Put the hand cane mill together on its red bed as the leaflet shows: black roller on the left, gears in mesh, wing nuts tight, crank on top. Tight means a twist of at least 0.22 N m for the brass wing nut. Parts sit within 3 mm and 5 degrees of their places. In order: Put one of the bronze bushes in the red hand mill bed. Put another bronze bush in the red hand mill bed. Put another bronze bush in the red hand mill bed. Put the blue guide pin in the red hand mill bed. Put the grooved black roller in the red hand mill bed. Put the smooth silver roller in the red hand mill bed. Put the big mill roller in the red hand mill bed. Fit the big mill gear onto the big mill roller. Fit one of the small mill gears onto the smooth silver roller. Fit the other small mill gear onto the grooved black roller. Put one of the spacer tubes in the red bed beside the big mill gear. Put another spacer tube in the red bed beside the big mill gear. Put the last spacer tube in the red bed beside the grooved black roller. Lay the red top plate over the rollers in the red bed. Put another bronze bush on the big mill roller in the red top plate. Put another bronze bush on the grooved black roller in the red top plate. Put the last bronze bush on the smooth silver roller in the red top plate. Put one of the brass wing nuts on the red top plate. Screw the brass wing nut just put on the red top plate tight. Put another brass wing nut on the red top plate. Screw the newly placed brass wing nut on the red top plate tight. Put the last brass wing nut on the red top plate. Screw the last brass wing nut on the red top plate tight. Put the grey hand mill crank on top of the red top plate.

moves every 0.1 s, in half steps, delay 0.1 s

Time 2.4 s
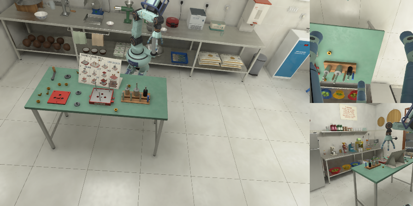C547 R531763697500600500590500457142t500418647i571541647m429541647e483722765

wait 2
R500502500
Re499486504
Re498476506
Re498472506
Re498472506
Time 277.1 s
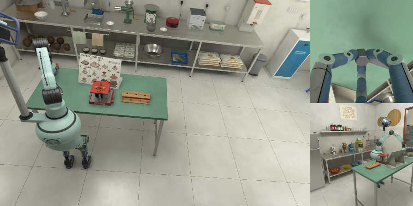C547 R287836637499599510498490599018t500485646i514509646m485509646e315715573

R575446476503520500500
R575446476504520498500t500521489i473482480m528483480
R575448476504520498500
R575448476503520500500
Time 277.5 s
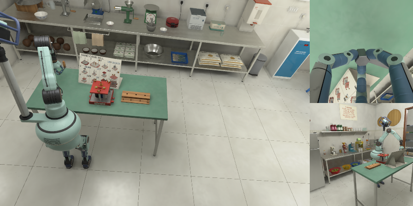C547 R303825631501599512513488598018t500485646i514509646m485509646e325704564

R575448476501520498500
R576450474502520497500
R579454474502520497500
R579458474504520498500
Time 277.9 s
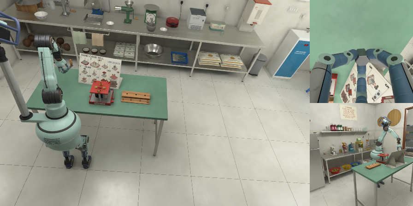C547 R320814626503599514528486595018t500485646i515509646m485510646e333696553

R582464473504520498500
R586470471502520497500
R586474471502520497500
R586474471502522497500
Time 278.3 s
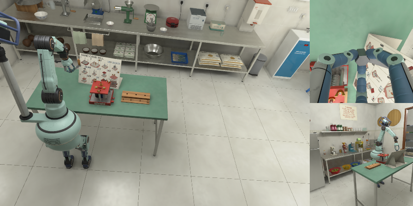C547 R338806619506599515542484589018t500485646i515509646m485510646e338691542

R587474473502520497500
R587474473502520497500
R587474473502520497500
R587476473502520497500
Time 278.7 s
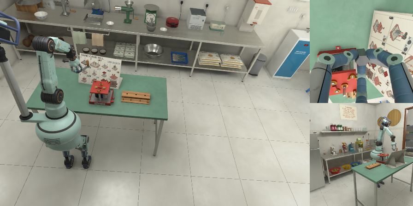C547 R357800613509598515555482581018t500485646i515509647m485510646e341688534

R589480471504520495500
R589486471502520494500t500520489i472482478m528482479
R589490471501520496500
R589494471501522496500
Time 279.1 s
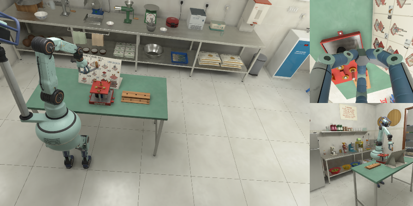C547 R377796607513598515567480572018t500485646i515509646m485509646e343687530

R589496471502520494500
R585496473504518495500
R578500475502518497500
R567504480501516496500
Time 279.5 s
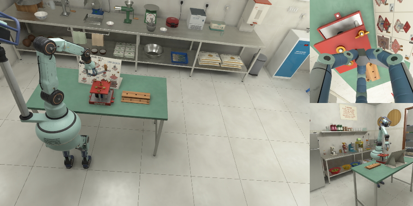C547 R396795600516598515577478561018t500484646i514509646m485509646e345687531

R552512484502514494500
R538520489502512494500
R524526491501510496500
R514526495500508497500
